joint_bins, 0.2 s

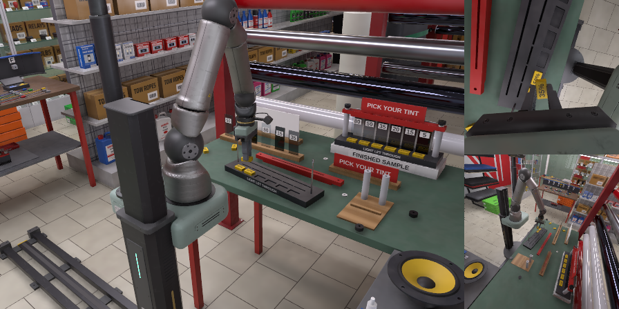R joints 25 17 33 138 -23 35 99, 356 11 99, -8 -7 -99, -95 -29 10, 21. Torso joints 564. Base. Camera -654 -767 715, 69 58 -43, 63 -78 -4

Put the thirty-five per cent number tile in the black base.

128 142 103 123 127 122 160 0 128 128 128 128
